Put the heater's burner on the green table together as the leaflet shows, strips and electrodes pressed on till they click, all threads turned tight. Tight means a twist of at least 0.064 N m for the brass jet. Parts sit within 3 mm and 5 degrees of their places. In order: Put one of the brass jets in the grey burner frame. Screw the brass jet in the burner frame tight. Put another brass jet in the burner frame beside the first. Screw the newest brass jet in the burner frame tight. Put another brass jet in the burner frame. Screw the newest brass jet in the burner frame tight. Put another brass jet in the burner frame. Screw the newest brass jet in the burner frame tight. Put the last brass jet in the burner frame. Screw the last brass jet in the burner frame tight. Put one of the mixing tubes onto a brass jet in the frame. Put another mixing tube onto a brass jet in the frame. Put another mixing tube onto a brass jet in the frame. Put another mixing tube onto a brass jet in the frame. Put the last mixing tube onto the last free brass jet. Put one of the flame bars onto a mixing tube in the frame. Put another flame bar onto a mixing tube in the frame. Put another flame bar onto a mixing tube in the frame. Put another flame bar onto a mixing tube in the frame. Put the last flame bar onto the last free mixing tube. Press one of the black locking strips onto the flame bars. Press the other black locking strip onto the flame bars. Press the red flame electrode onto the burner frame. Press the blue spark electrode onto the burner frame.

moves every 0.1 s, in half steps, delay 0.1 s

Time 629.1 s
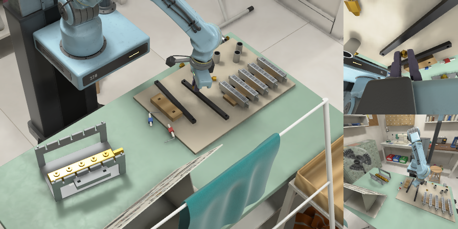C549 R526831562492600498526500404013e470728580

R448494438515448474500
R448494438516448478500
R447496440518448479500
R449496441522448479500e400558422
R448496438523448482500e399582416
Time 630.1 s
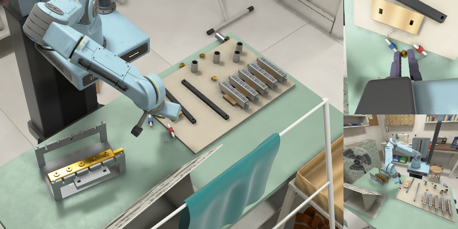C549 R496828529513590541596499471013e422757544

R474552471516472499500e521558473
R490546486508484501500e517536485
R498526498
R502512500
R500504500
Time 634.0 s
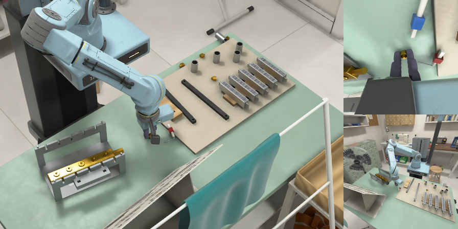C549 R490842520500600499589501545012e421757544

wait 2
Re516476511
Re531456521
R502500502e534456524
Re534460524
R500500500e534464524
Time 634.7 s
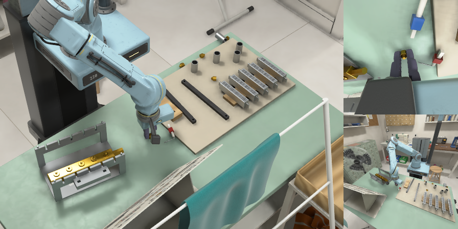C549 R490842520500600499589501545012e426750548

Re536466524
Re536470524
Re536472524
hold
hold
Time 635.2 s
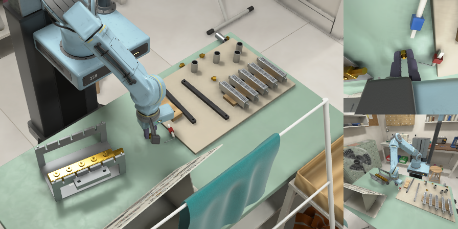C549 R490842520500600499589501545012e436741554

hold
R498490500500502500500
R494480497
R480468486500508500500
R464464474500518500500
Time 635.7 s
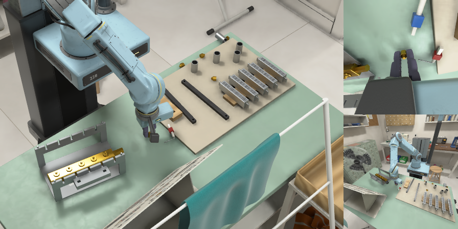C549 R489839520500600499590501544012e436740555

R442470460500528500500
R424478447500536500500
R415484441500538500500
R417486441500538500500
R427488449500532500500
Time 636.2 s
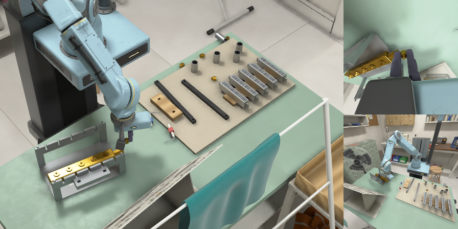C549 R471832507500600499599500515012e426737558

R440490459500526502500
R460492473500518502500
R477496482500512500500
R489498492500506500500
hold
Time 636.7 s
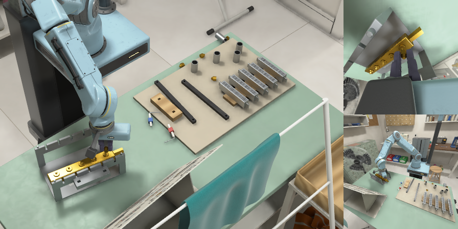C549 R459830499500600500600500496012e421738558

hold
R500502500
hold
hold
hold
R500504500
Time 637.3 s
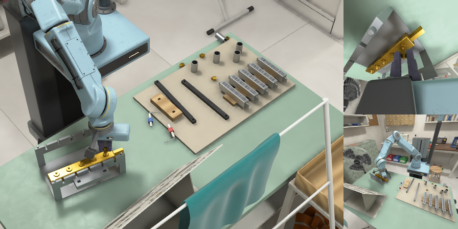C549 R458830499499600499600501496012e420738558

R500510500
R500512500
R500510500
R500508500
R500510500
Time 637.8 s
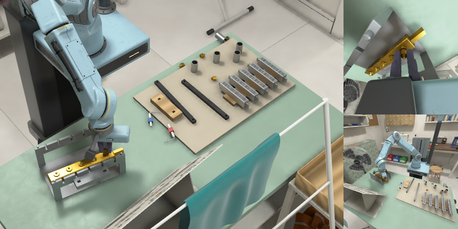C549 R458832499499600500600501496012e420739557

hold
hold
hold
R500502500500518500500
R502502502500538500500
R502502502500566500500
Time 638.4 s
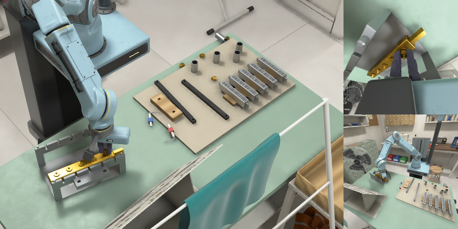C549 R458833499499600500599501487012e421739557

R504502503500594500500
R504502503500604500500
R506502501500608500500
R506502501500610500500
R506502499500614500500
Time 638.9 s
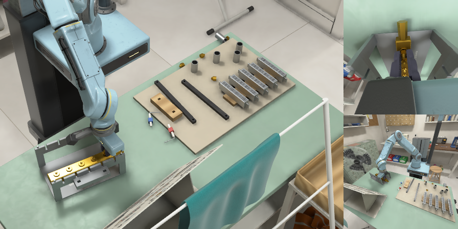C549 R460833500500600500550500414012e428736559

R504502499500614502500
R505502497500614502500
R503502494500614500500
R503502494502612500500
R501502494502614500500
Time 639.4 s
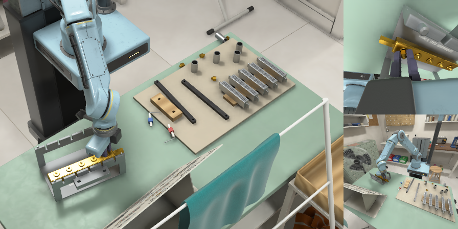C549 R461833499500600499448499415012e439734561

R499502494500614500500
R497502493500614502500
R497502493502616502500
R495502495502614500500
R493502495500614500500
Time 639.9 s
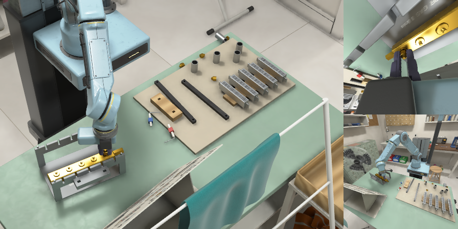C549 R461833498500600500400500506012e450734563

R492502497500614500500
R492502497502612500500
R490502498502612500500e532510503
R490502498500612500500e532510503
R490502500500614500500e536510504
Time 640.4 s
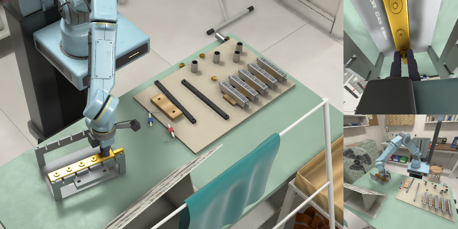C549 R460833497500600500459500591012e460736564

R491502503500612502500
R491502503502614500500
R491502505502612500500
R493502505500614502500
R493502505500612502500
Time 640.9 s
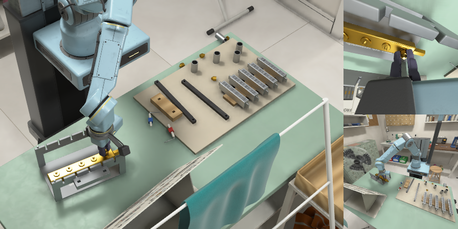C549 R458833498500600500561500579012e471740566

R495502505500608500500
R495502505500604502500
R495502503500582502500
R496502501500554502510
R496502499500526502508
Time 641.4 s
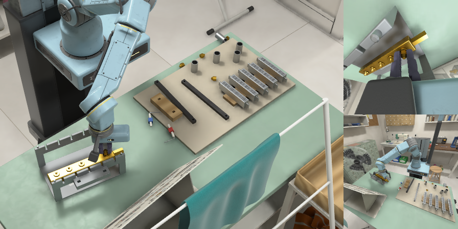C549 R458833499500600500600500502012e482746568

R500502500500508500500
hold
R498500500500498500500
R496502497500484500500
R493502495500466500500
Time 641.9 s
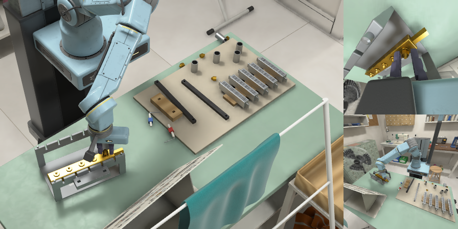C549 R458833499500600500600500496020e484747568

R495502493500438500500
R501500492500408500500
R504498490500394500500
R505500493500388500500
R507500493500388500500
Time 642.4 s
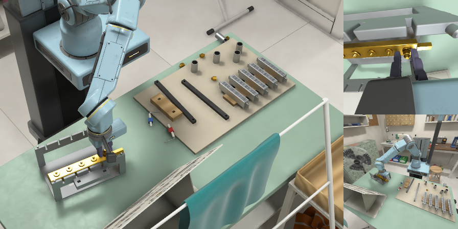C549 R457833497500600500575500567020e475743566

R509500495500388500500
R511500498502388500500
R510500500502388500500
R510500502500386500500
R510500504500388500500
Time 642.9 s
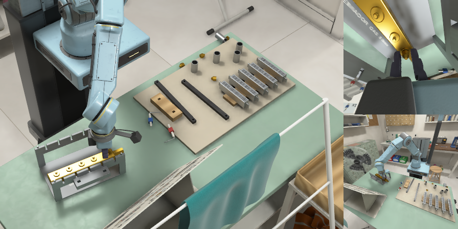C549 R460833496500600500476500597020e464738564

R509498506500388500500
R507500507500388500500
R505500509500388500500
R505500509500386500500
R503500509500386500500
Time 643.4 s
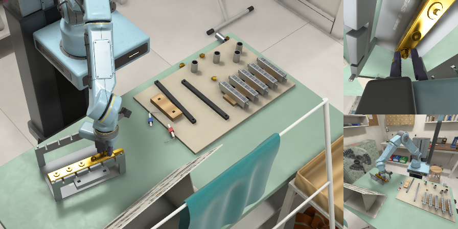C549 R462833498500600500403500526020e454735563

R500500510500386500500
R496500510500386500500
R494500509500388500500
R495500507500386500500e452500494
R493500505500386500500
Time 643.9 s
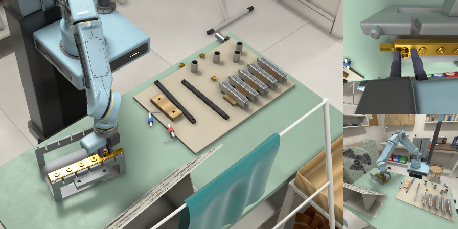C549 R461833500499600500433499426020e443733562

R489500504500390500500
R491500503500390500500
R492500501500390500500
R492500497500392500500
R492500497500392498500
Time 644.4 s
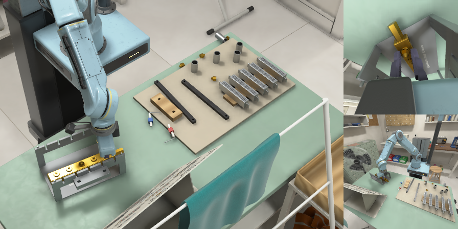C549 R459833501499600499532500405020e432734560

R493500495500394498500
R493500493500394500500
R495500491500394500500
R497500493500416500500
R499500496500442500500
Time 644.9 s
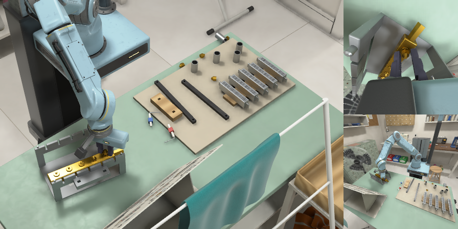C549 R457833499500600499597500475020e422738557

R503502496500468500500
R507502497500490500480
R506500499
R502498500500500500500
hold
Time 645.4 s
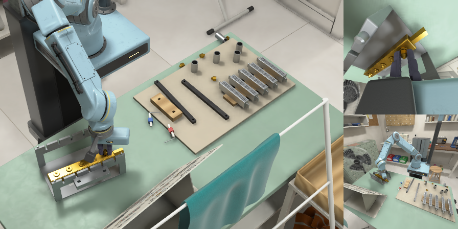C549 R458833498499600499600501495013e421740556

hold
hold
hold
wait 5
R500498502500518500500
R500498502500538500500
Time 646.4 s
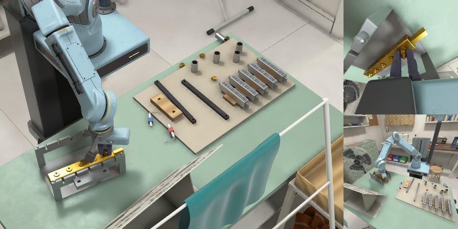C549 R458833498499600499600500494012e421740556

R501498504500566500500
R501498506500592500500
R503498505500604500500
R503498505500608500500
R506498503500610500500
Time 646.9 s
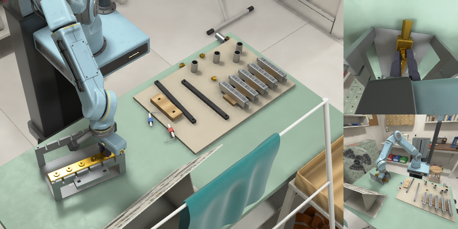C549 R459833500499600499567500426012e427737558

R506498503500612500500
R506498501500614500500e531492507
R506498501500614500500
R504498499500612500500
R505498497500612500500
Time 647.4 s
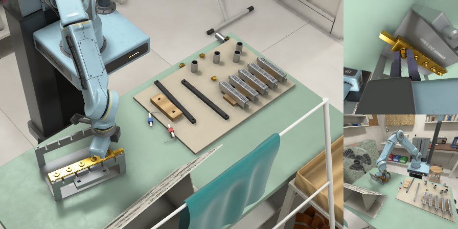C549 R460833500500600499467499406012e436734561

R503498496500612500500
R503498494500614500500
R501498494500616500500
R499498494500612500500
R497498493502612500500
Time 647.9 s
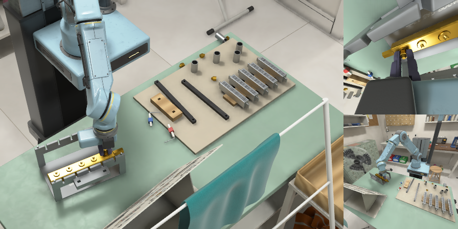C549 R461833499500600499401500485012e447734563

R497498493502614500500
R495498493500612500500
R493498495500612500500
R491498494500612502500
R490498496500614502500
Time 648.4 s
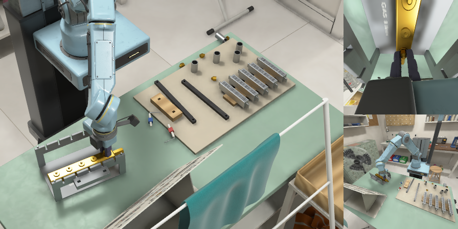C549 R461833497500600500440500580012e458735564

R490498498500612500500
R490498498500612500500
R490498500500614500500e534514504
R489498502500612500500
R489498502500612500500
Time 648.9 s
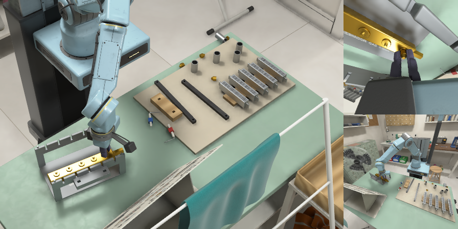C549 R459833497500600500542500591012e468739566

R489498504502612500500
R491498505502612502500
R493498505500606502500
R493498505500582502500
R493498503500554502510
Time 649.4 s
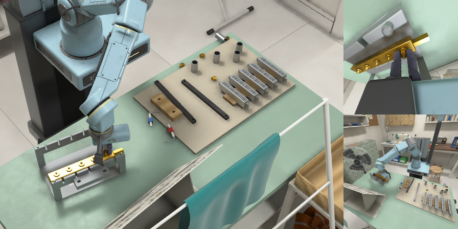C549 R458834498500600500599500512012e480745567

R494498501500528500508
hold
hold
R502502502500496502500
R498500502500484502500
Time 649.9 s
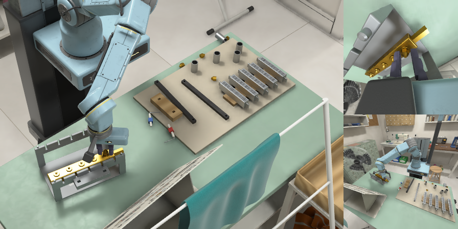C549 R458833499500600500600500494020e483747568

R494500499500466500500
R495500493500436500500
R499498492500408500500
R503498492500394500500
R505500493500390500500
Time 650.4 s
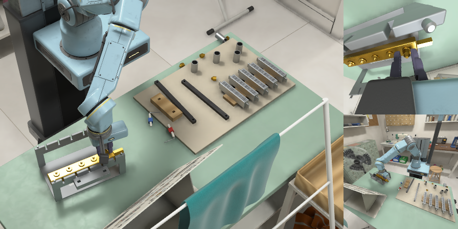C549 R457833498500600500587500549020e477744567

R507500493502388500500
R509500495502388500500
R511500498500388500500
R510500500500388498500
R510500502500386500500
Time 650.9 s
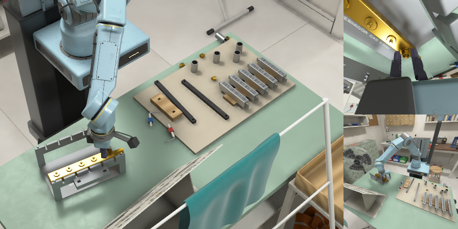C549 R459833496500600500498500600020e466739565

R510498504500388500500
R509498506500388500500
R507500507500386500500
R505500509500386500500
R505500509500386500500
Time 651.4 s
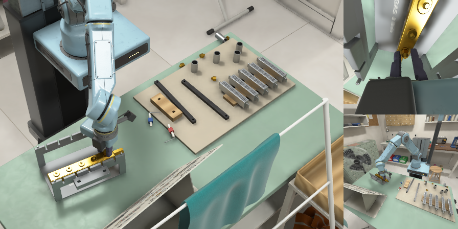C549 R462833497500600499411500545020e456735564

R501500508500388500500
R500500510500386500500
R496500510500386500500
R496500510500386500500
R495500507500386500500
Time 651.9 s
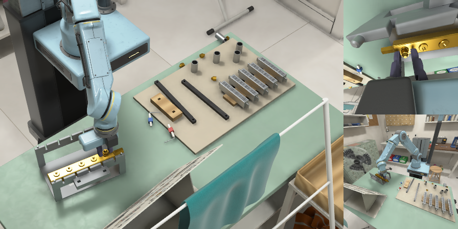C549 R461833500500600500418500443020e445733562

R493500505500388500500
R491500505500388500500e453504492
R489500502500388500500
R490500500500388500500
R492500497500390498500
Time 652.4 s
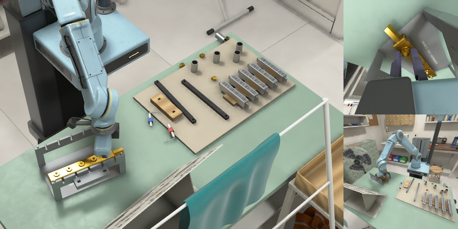C549 R459833501499600500512500401020e434734561

R493500495500394498500
R491500494500392500500
R495500495500392500500
R495500493500396500500
R497500491500416500500
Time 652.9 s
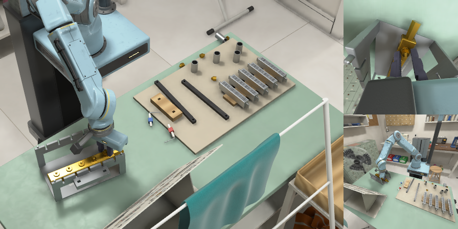C549 R458833500499600500591501459020e424737558

R499500494500442498500
R503502496500468498500
R506500499500488500480
hold
hold
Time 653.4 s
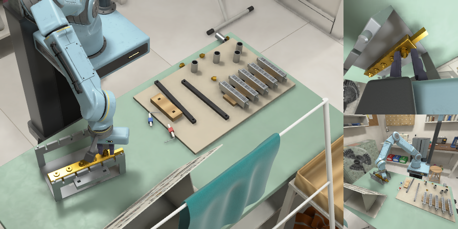C549 R458833499499600500600500496017e420740556

hold
hold
R500500500
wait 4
R500502500
hold
hold
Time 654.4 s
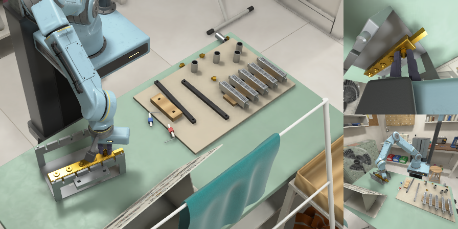C549 R458833499499600500600501496012e420740556

R500502500500518500500
R500502502500538500500
R502502502500568500500
R501502504500594500500
R503502505500606500500
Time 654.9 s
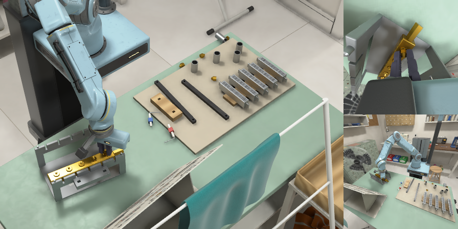C549 R458833499500600500591500458012e423738557

R504502503500608500500
R504502503500606500500
R504502501500608500500
R504502501502608502500e532494505
R504502499502612502500
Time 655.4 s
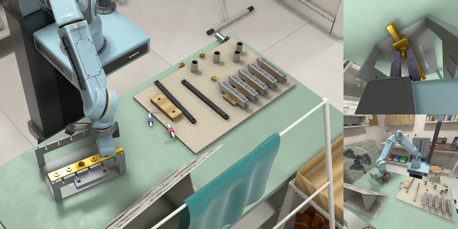C549 R460833500500600499511499401012e432735560

R504502499500614500500
R503502496500614500500
R503502496502612500500
R501502496502614500500
R501502494502614502500
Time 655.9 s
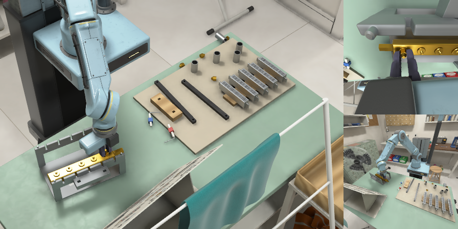C549 R461833499500600499418500443012e442734562

R499502494502614502500
R497502493500612500500
R497502495500612500500
R495502495500614500500
R493502495502612500500
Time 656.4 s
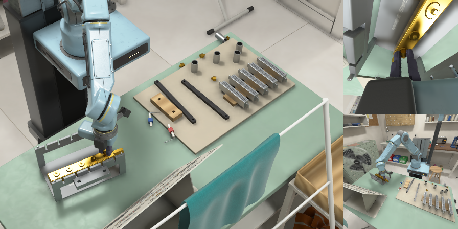C549 R461833498500600499411500546012e453734563

R492502497502614500500
R492504497500614502500
R490504498500614502500
R490504498500614500500
R490504500500614500500e534514504
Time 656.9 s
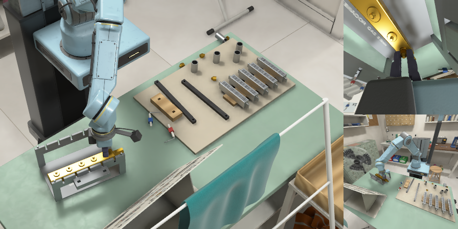C549 R460833497500600500499500600012e464737565

R492504501500614500500
R491504503500612500500
R491502503500612500500
R493502503500610502500
R493502503500608502500
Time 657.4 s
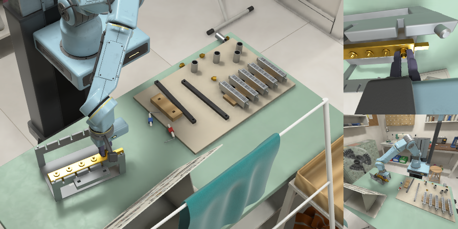C549 R458833498500600500588500548012e475742567

R493502503500584500500
R494502501500556500500
R494502499500530502500
R494502499500510502500
hold
